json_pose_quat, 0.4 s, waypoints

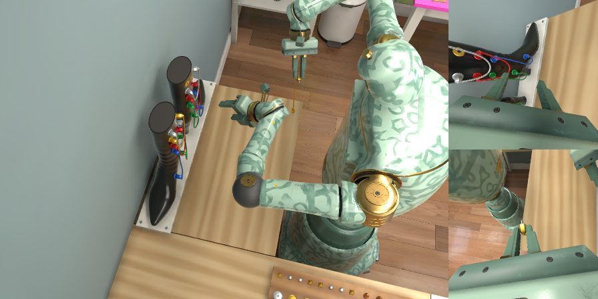R 296 -259 259, -18 54 -82, 95 31 0, 14. L 501 -90 212, 72 -29 -63, -63 9 -77, 60. Base. Camera 348 730 1459, 9 -47 -88, -97 -22 2
{"right": {"position": [0.296, -0.259, 0.259], "rotation": [0.242, -0.560, -0.773, -0.173], "gripper": 0.014}, "left": {"position": [0.501, -0.090, 0.212], "rotation": [0.213, -0.561, 0.706, -0.376], "gripper": 0.060}, "base": [0.000, 0.000, 0.000]}

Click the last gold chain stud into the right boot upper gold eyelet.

{"right": {"position": [0.322, -0.238, 0.315], "rotation": [0.217, -0.661, -0.688, -0.206], "gripper": 0.000}, "left": {"position": [0.475, -0.072, 0.167], "rotation": [0.322, -0.253, 0.860, -0.305]}}
